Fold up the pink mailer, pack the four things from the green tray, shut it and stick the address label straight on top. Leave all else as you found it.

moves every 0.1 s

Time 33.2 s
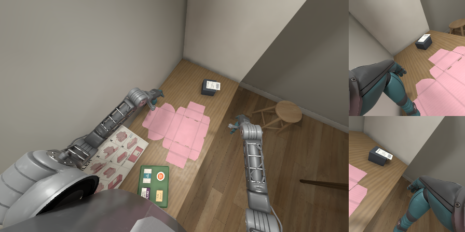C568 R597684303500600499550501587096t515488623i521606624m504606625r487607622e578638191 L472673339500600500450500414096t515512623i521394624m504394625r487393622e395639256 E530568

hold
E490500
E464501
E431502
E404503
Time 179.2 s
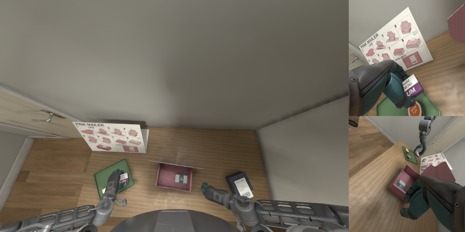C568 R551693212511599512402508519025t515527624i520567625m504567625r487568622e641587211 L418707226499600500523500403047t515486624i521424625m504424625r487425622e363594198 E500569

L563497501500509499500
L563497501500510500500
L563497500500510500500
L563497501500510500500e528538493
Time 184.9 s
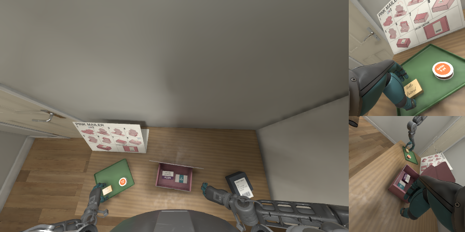C568 R551693212511599512402508519025t515527624i520567625m504567625r487568622e641587211 L384727204500600500543500410059t515490624i521415626m504416625r487416622e364595193 E500569

L500516501t500496500i500504500m500505500r500505500
L501515500t500496500i500504500m500505500r500505500
L500510501t500496500i500505500m500505500r500505500
L500504500t500496500i500505500m500505500r500505500
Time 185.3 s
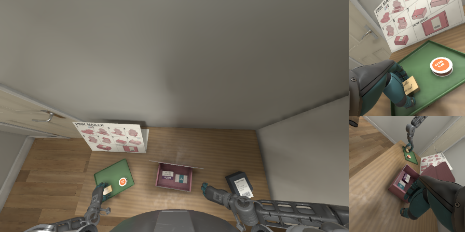C568 R551693212511599512402508519025t515527624i520567625m504567625r487568622e641587211 L384732205500600500543500410049t515486624i521421626m504423625r487422622e366599191 E500569

Lt500496500i500505500m500505500r500505500
Lt500496500i500506500m500505500r500505500
Lt500496500i500506500m500505500r500505500
Lt500496500i500506500m500505500r500505500
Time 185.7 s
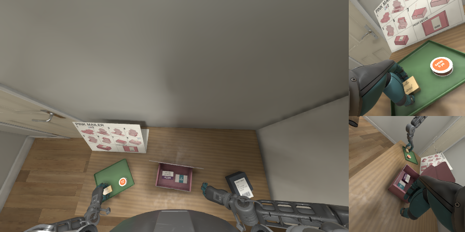C568 R551693212511599512402508519025t515527624i520567625m504567625r487568622e641587211 L384732205500600500543500410039t515482624i521427626m504428625r487428622e366599191 E500569

Lt500496500i500506500m500505500r500505500
Lt500497500i500502500m500501500r500505500
Lt501488498i500505498m500502499
Lt501480495i500509497m500503498
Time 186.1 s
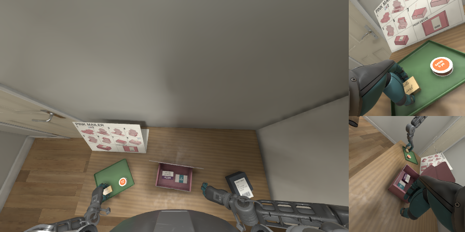C568 R551693212511599512402508519025t515527624i520567625m504567625r487568622e641587211 L384732205500600500543500410037t515482625i521430626m504430626r487432622e366599191 E500569

Lt501478495i500510497m500505498r501503499
Lt501478495i500512497m500506498r501504499
Lt500479495
L500496500
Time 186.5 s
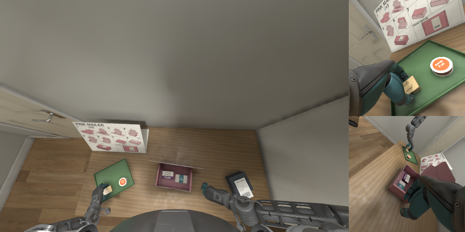C568 R551693212511599512402508519025t515527624i520567625m504567625r487568622e641587211 L384732205500600500543500410035t516480624i521430625m504430625r488432622e366599191 E500569

L500489500
L504475501
L513459502
L523452504500502500500
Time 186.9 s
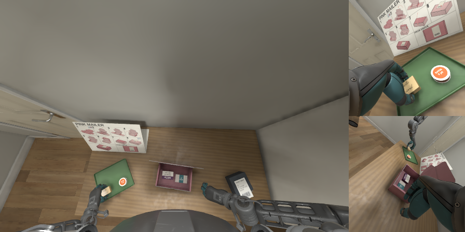C568 R551693212511599512402508519025t515527624i520567625m504567625r487568622e641587211 L388720205500600500543500410035t516480624i521430625m504430625r488432622e363593194 E500569

L532457504500503500500
L542468506500504500500
L551480507500506500500
L557489508500507500500
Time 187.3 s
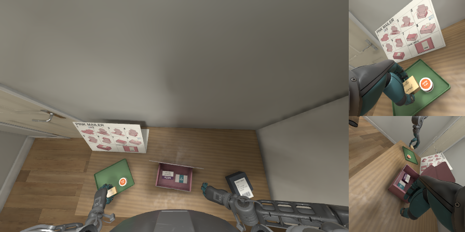C568 R551693212511599512402508519025t515527624i520567625m504567625r487568622e641587211 L405708207500600500536500407035t516480624i521430625m504430625r488432622e361587196 E500569

L561495509500508500500
L563497509500509500500
L563498509500509500500e517533488
L562498508500509499500
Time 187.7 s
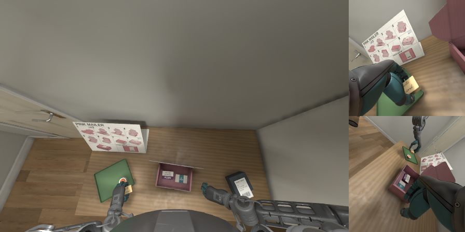C568 R551693212511599512402509519025t515527624i520567625m504567625r487568622e641587211 L427707210499600500526500403035t516480624i521430625m504430625r488432622e366599190 E500569

L562497510500509499500
L562497509500509500500
L563497509500508500500
L563498509500508500500t499479495
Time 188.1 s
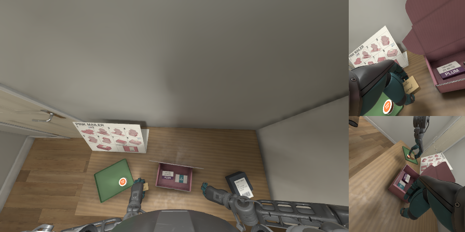C568 R551693212511599512402509519025t515527624i520567625m504567625r487568622e641587211 L456706214499600500513500401035t516480624i521430625m504430625r488432622e376613185 E500569

L562498509500509499500e535536495
L562498509500509499500e537535499
L562497509500509500500e540533500
L563497508500508500500e544531499
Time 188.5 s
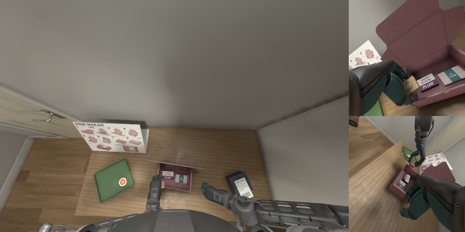C568 R551693212511599512402509519025t515527624i520567625m504567625r487568622e641587211 L481705218499600500500500400035t516480624i521430625m504430625r488432622e392627183 E500569

L563497509500508500500e546529502
L561499509499508499500
L558502509499509499500
L550510508500507500500
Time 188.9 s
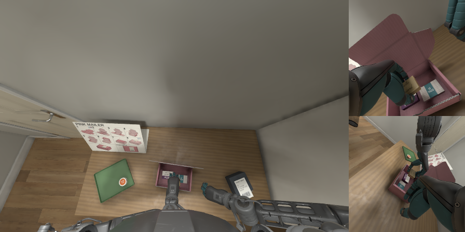C568 R551693212511599512402509519025t515527624i520567625m504567625r487568622e641587211 L505706221500600500489500401035t516480624i521430625m504430625r488432622e410638184 E500569

L540521508500506500500
L527535507
L514548506500502499500e522509514
L505548504e516506513
